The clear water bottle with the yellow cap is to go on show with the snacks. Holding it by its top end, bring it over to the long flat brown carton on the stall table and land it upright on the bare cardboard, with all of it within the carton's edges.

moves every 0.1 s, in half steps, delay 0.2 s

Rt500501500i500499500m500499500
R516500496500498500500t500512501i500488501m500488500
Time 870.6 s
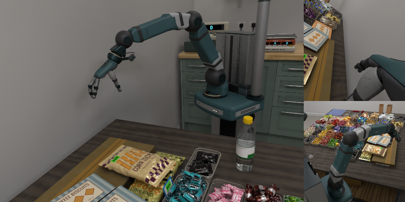C521 R446578484499600501412500452096t515488623i521606624m504606625e547516542

R540500486500494500500t500511501i500487501
R566498476500490500500t500514501i500487501m500488500
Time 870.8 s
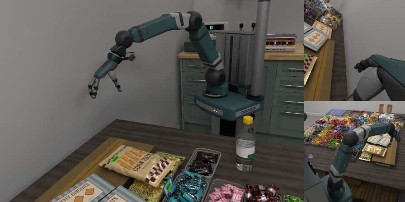C521 R446578484499600501412500452096t515489623i521604625m504606625e547516542

R585500468500486500500t500512500i500489500m500488500
R597500464500484500500t500504500i500498500m500499500
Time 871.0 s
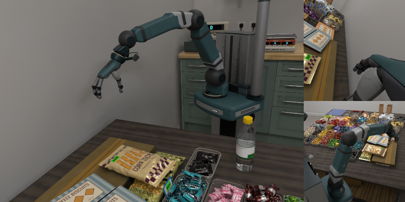C521 R451578482499600501414500450081t515498624i521594625m504596625e550515542

R603500461499484499500t501515500i500491500m500495500
R606502461500482497500t500504500i500499500m500499500
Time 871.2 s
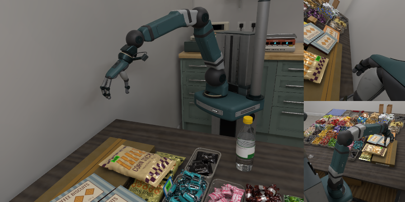C521 R461578478499600501417499445067t515506625i521587626m504589625e556513544

R606502458501480499500t500515499i500490499m500493499
R606502458500480500500t499497500i500501500m500496500
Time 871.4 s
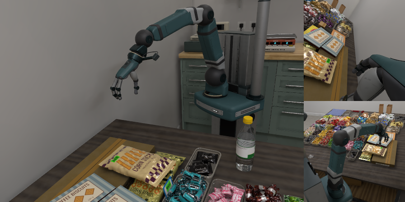C521 R472578474499600500420499440061t516511625i521585626m504589625e562510546

R606502458499480499500
R607502457500478497500i500504500
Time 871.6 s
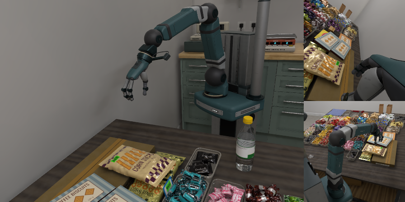C521 R483578470499600501425500434052t515516624i521581625m504585625e567509548

R610504457500476497500
R609504458500476497500
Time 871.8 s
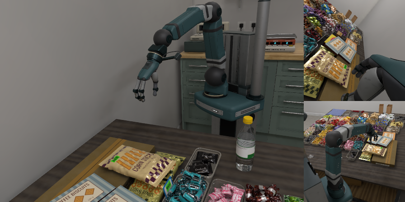C521 R494579466499600500430499428057t515512625i521584626m504584625e572508550

R609504458499476499500
R607504457499476499500
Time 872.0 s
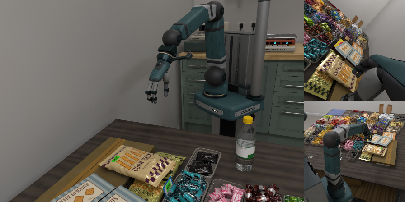C521 R508579461499600500439500421059t515510625i521584625m504584625e577507553

R610506457500474497500
R610506457501474499500
